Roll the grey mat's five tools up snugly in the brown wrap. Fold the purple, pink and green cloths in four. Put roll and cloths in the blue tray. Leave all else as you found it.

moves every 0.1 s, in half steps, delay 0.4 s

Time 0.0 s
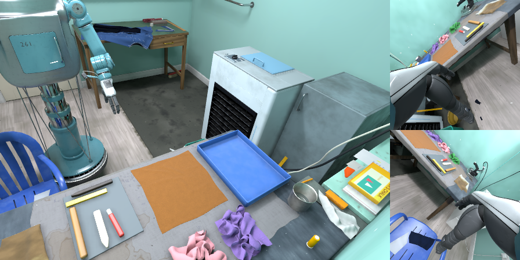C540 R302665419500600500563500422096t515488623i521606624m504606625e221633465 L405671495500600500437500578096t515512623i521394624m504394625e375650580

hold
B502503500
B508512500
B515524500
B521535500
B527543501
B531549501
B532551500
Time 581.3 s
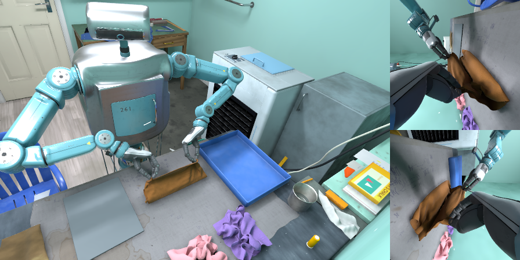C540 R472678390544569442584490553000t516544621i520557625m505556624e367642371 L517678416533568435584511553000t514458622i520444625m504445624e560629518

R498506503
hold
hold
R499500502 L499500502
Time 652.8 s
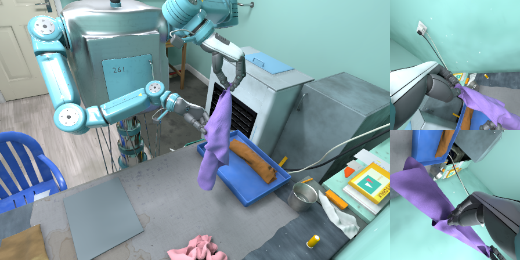C540 R519613388543507410589516543000t516543626i523550626m507548626e412617395 L530570385521598497403521514000t515455622i523445625m504446625e528541455

R500500500502502501500
R494494499506504501500 L503502502500506500500
R488488498513508501500 L509506505500512500500e519494520
R480480495522512501500 L511510509500520500500e526486531
R476476493529514502500 L512512511500526500500e532484541
R474472492530514501500 L513514514499528502500e535486545
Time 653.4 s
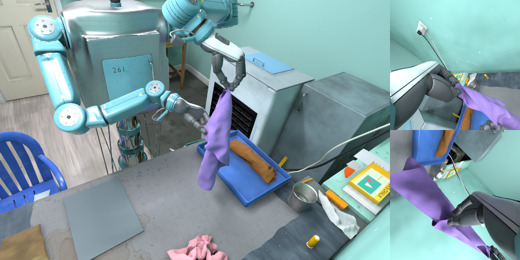C540 R519613388542507410589516543000t516543626i523550626m507548626e413617395 L530570385521598497403521514000t515455622i523445625m504446625e528541455

R475472491531516502500 L513514514499528502500e535494543
R476474489532518500500 L512514511500528500500
R476474489532518500500 L508514509500530500500
R479474488532516500500 L505516507500530500500
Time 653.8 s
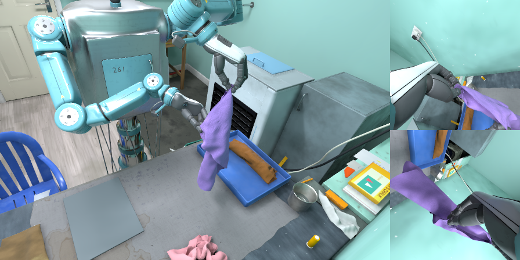C540 R515610387535521409592511538000t516543626i523550626m507548626e414617395 L532572387521598494406521527000t515455622i523445625m504446625e533539460

R480472486532516500500 L502514508500528500500
R480472486532516500500 L502514508502528501500
R483472486531516497500e517478491 L501514507501528503500
R484474484531516497500e511468481 L502514505499528502500
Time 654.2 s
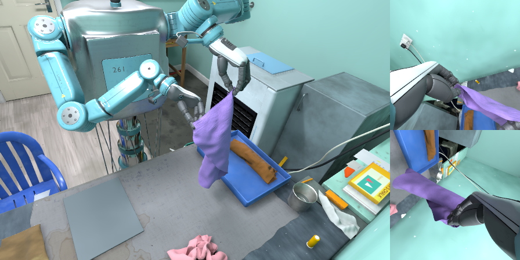C540 R509605385525542413596503528000t516543626i523550626m507548626e416615396 L534575389519598490414521546000t515455622i523445625m504446625e540539469

R484474484531516497500e507464476 L502514505500528500500
R484474484532518495500e504464477 L501514507500528500500
R484474484531518494500e503466479 L498514508502528501500
R486474485531516494500e498466476 L498514508502528501500
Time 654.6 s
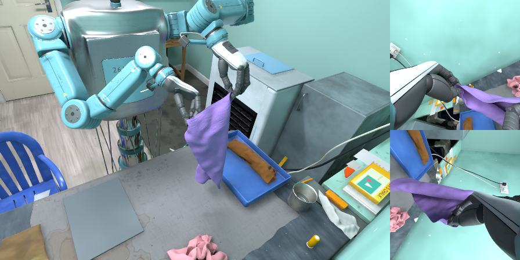C540 R505601383517559421598498519000t516543626i523550626m507548626e420612396 L534578391516598487424521561000t515455622i523445625m504446625e546542476

R486474483531516494500e495466476 L499514506501528503500
R486474483532516493500e492468477 L499512506501528503500
R488476484531516490500m498490494e491472479 L498512508502528501500
R488478484530516492500e488474480 L498514508502526501500
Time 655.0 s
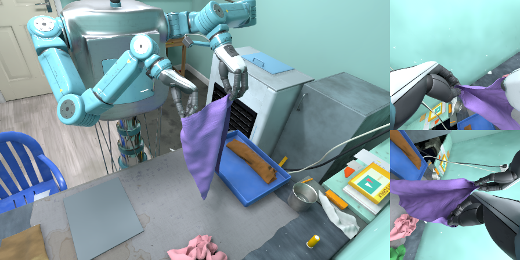C540 R501595380509577437600491504000t516543626i523550626m507549626e421605391 L534581392512598484440520577000t514455622i523445625m504445625e551546482

R490478485527514492500e487474481 L496512507502524501500
R492482486521512491500e488480484 L497510505502520501500
R494488490516508493500e490488490 L499508506502516501500
R496492495509504496500e494492494 L501504503
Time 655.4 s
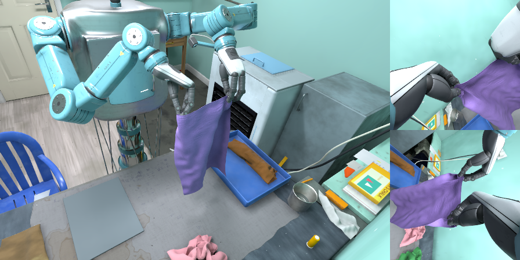C540 R498591377508589456598486489000t516543626i523550626m507549626e419598386 L534584393508598483457519588000t514455622i523445624m504445625e554549488

R497496496503502499500
hold
hold
hold
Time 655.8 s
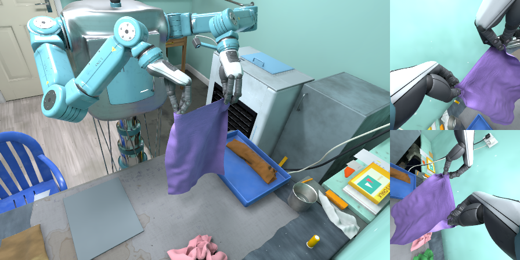C540 R497587376510595470596483479000t516543625i523550626m506549626e417594383 L533586395505598483470518594000t514455622i523445625m504445625e555552491

hold
hold
hold
hold
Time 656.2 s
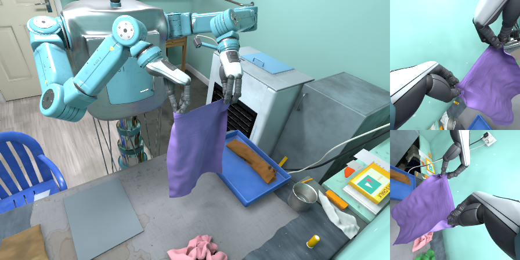C540 R496587375510595472596483478000t516543625i523550626m506549626e417593382 L533586395505598483471518594000t514455622i523445625m504445625e555552492

hold
hold
hold
L500514500498500508500
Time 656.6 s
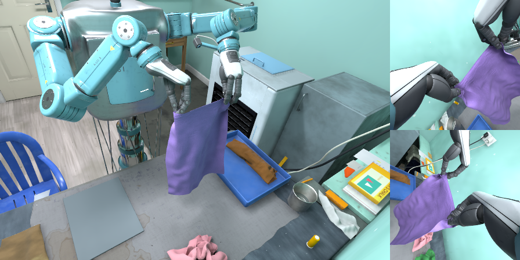C540 R496587375510595472596483478000t516543625i523550626m506549626e417593382 L533586395505598483471518594000t514455622i523445625m504445625e556552492

L500528500497498517500
L500544500495498525500
L498552499493498533500
L495556497491498536500
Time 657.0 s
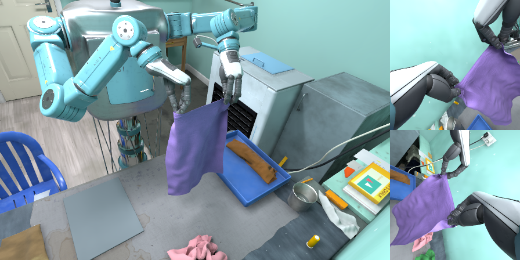C540 R496587375510595471596483478000t516543625i523550626m506549626e417593382 L533586395505598483471517594000t514455622i523445625m504445625e555552492

L493554496491496536500
L490554494490496538500
L488552493488496537500
L486550492487496536500
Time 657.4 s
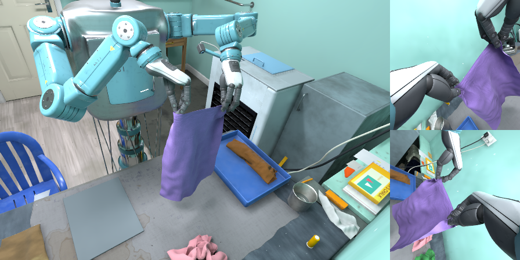C540 R496587375510595471596483478000t516543625i523550626m506549626e417593382 L531595394488597480468516594000t514455622i523445624m504445625e557558495

L486546492488494534500
L483544490488494534500
L479542488487494536500
L475542488485494535500
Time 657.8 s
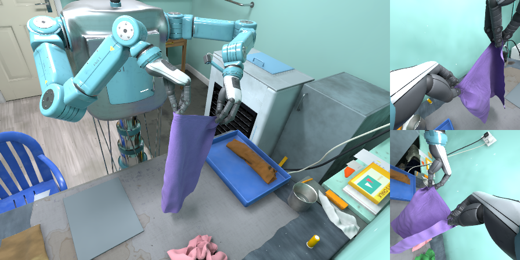C540 R496587375510595471596483478000t516543625i523550626m506549626e417593382 L528605393464589473462513592000t514455622i523445624m504445625e559567498

L473540487485494535500
L469536485484494532500
L469532485485494531500
L474524485488494525500
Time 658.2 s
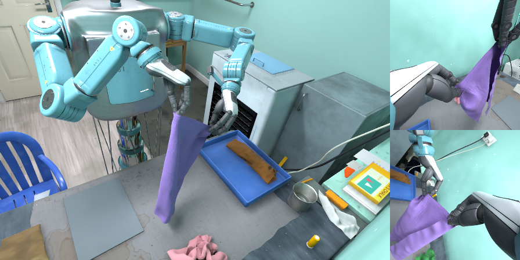C540 R496587375510595471596483478000t516543625i523550626m506549626e417593382 L524613391447577464457511589000t514455622i523445624m504445625e559576500

L481518489490496517500i497512495
L491510495495498509500t503491496i498508497m500504498
L498504499t502502500i499501499m500500499
L503502502499500502500t502515502i500491501m500491500
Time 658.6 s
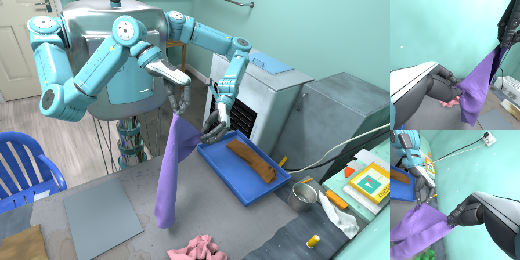C540 R496587375510595471596483478000t516543625i523550626m506549626e417593382 L517621387430555453450509586000t514455622i523445624m504445625e557588500

L507504504498500503500t502510503i500496501m500496500
L512504507497500505500t501513502i500491501m500492501
L515506511t500505501i500497501m500497501
L522512514495500504500t500508500i500492500m500492500
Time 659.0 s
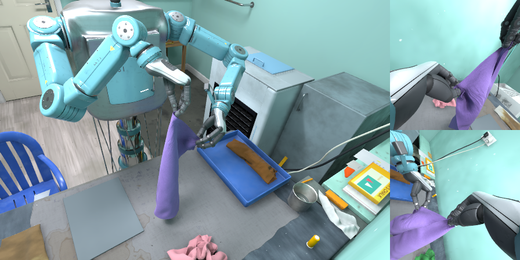C540 R496587375510595471596483478000t516543625i523550626m506549626e417593382 L514623385427547450447509585000t514456622i521445624m504445625e555594499

L529518518494500506500t500509500i500491500m500491500
L538526522495500509500
L543534526495502509500
L544542527495502509500
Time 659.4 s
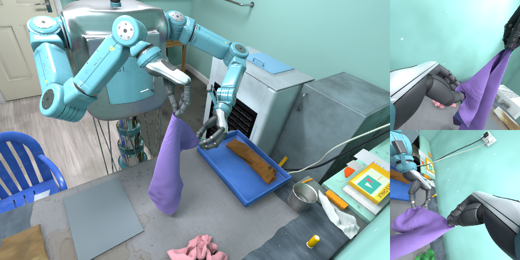C540 R496587375510595471596483478000t516543625i523550626m506549626e417593382 L516623386426544449447508585016t515469624i521437625m504438625e555592501

L541546525496502507500
L532544520497500505500
L522536514497500505500
L513526510497500505500
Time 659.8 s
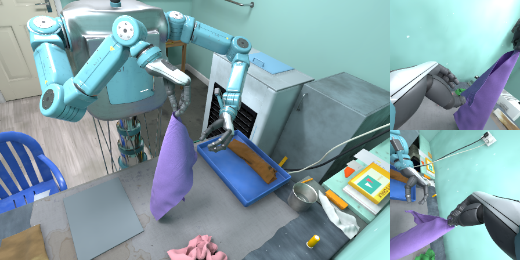C540 R496587375510595471596483478000t516543625i523550626m506549626e417593382 L524629391423538448447509584035t515478624i521428626m504428625e557585501

L509518505
L503508502499500502500
hold
L500500500
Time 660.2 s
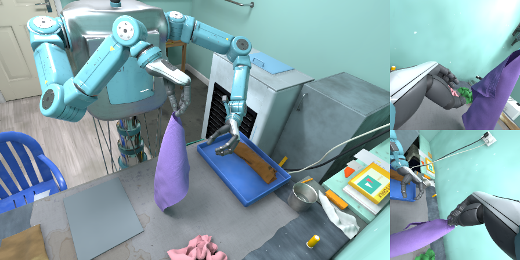C540 R496587375510595471596483478000t516543625i523550626m506549626e417593382 L531637396421533447447509584036t515478624i521428626m504428625e557586500

hold
hold
hold
hold
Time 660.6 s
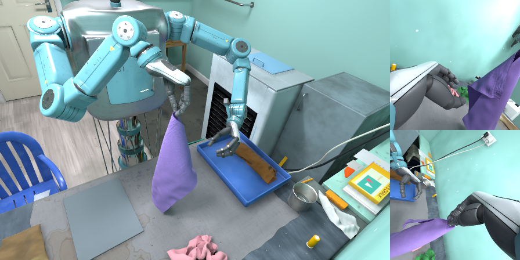C540 R496587375510595471596483478000t516543625i523550626m506549626e417593382 L532639396421530447447509585036t515478624i521428626m504428625e557588500

hold
hold
hold
hold
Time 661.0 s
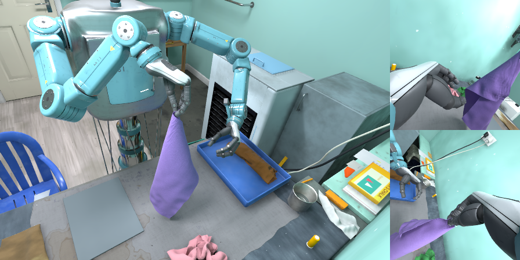C540 R496587375510595471596483478000t516543625i523550626m506549626e417593382 L532639396421531447447509584036t515478624i521428626m504428625e557588500

hold
hold
hold
hold
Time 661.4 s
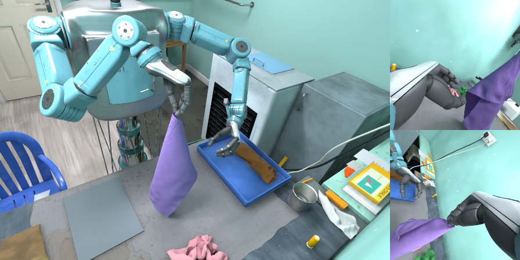C540 R496587375510595471596483478000t516543625i523550626m506549626e417593382 L532639396421531447447509584036t515478624i521428626m504428625e557588500

hold
hold
hold
hold
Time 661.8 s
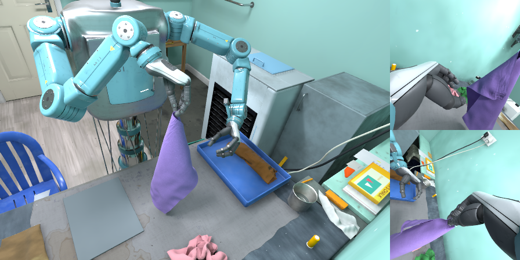C540 R496587375510595471596483478000t516543625i523550626m506549626e417593382 L532639396421531447447509584036t515478624i521428626m504428625e557588500

hold
hold
hold
hold
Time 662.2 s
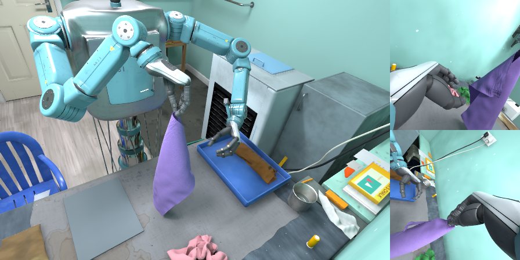C540 R496587375510595471596483478000t516543625i523550626m506549626e417593382 L532639396421531447447509584036t515478624i521428626m504428625e557588500

hold
hold
hold
hold
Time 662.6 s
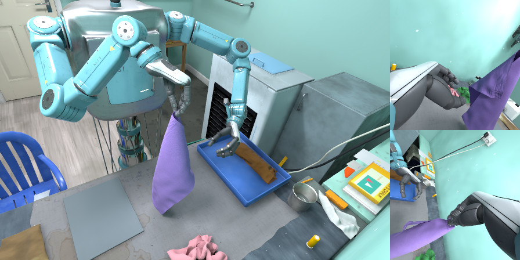C540 R496587375510595471596483478000t516543625i523550626m506549626e417593382 L532639396421531447447509584036t515478624i521428626m504428625e557588500

hold
hold
hold
hold
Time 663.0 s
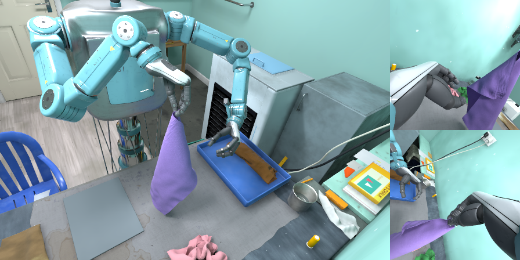C540 R496587375510595471596483478000t516543625i523550626m506549626e417593382 L532639396421531447447509584036t515478624i521428626m504428625e557588500

hold
hold
hold
hold
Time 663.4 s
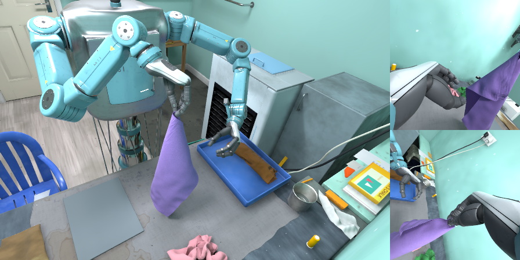C540 R496587375510595471596483478000t516543625i523550626m506549626e417593382 L532639396421531447447509584036t515478624i521428626m504428625e557588500

hold
hold
hold
hold
